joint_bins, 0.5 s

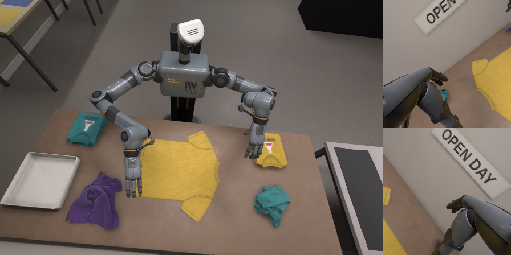R joints 60 61 -48 108 41 -65 46, 695 -170 239, 34 -7 -94, 92 23 31, 96, tips 17 -13 122, 29 106 123, 6 107 125, -18 107 121. L joints 26 79 9 125 77 -96 40, 506 334 313, 0 0 -100, -100 0 0, 96, tips 17 13 122, 29 -106 123, 6 -107 125, -18 -107 121. Torso joints 571. Base. Camera 872 21 1085, -49 5 -87, -4 100 7

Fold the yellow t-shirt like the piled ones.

118 122 138 121 161 84 155 255 128 128 128 128 128 128 128 128 128 128 128 128 128 128 128 128 128 128 128 255 128 128 128 128 128 128 128 128 128 128 128 128 127 128 128 128
